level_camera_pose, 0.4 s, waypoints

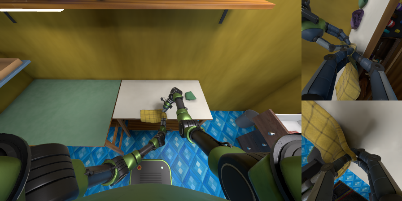R 134 857 493, -13 99 4, 68 6 73, 0, tips 0 -7 146, 12 5 148, -12 5 147. L 127 872 406, 19 9 98, 29 95 -14, 0, tips 0 9 146, 12 -2 147, -12 -4 148. Base. Head 0 54. Camera 907, 0 81 58, 100 0 0
R533714373487599504568506573000t500500500i500500500m500500500 L532718351519509598529595486000t500500500i500500500m500500500 B500500500 E500500

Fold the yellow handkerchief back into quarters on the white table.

R530709374495600497582506556000t500513494i500489495m500492497 L529712351522514597551583476000t500488494i500511495m500511495
